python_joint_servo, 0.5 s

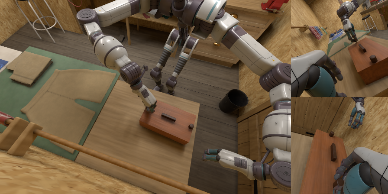R joints 118 23 -92 100 87 -51 1, 673 172 939, 0 0 -100, 24 97 0, 15, tips 22 40 153, 34 74 154, 9 76 154. L joints 109 71 -78 62 138 -83 -84, 728 590 978, 7 -25 -97, -31 92 -26, 35, tips 21 -30 154, 30 -85 155, 6 -86 155. Torso joints 397. Camera 974 356 1690, -40 -27 -88, -59 81 2
right.servo_j([2.062, 0.406, -1.602, 1.752, 1.516, -0.889, 0.025])
right.gripper.move(0.015)
right.move_thumb(0.022, 0.040, 0.153)
right.move_index(0.034, 0.074, 0.154)
right.move_middle(0.009, 0.076, 0.154)
left.servo_j([1.899, 1.238, -1.354, 1.085, 2.403, -1.451, -1.465])
left.gripper.move(0.035)
left.move_thumb(0.021, -0.030, 0.154)
left.move_index(0.030, -0.085, 0.155)
left.move_middle(0.006, -0.086, 0.155)
torso.move(0.397)

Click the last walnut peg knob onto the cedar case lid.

right.servo_j([2.047, 0.405, -1.608, 1.749, 1.502, -0.880, 0.024])
right.gripper.move(0.001)
right.move_thumb(0.024, 0.059, 0.147)
right.move_index(0.032, 0.064, 0.151)
right.move_middle(0.008, 0.066, 0.150)
left.move_index(0.030, -0.086, 0.155)
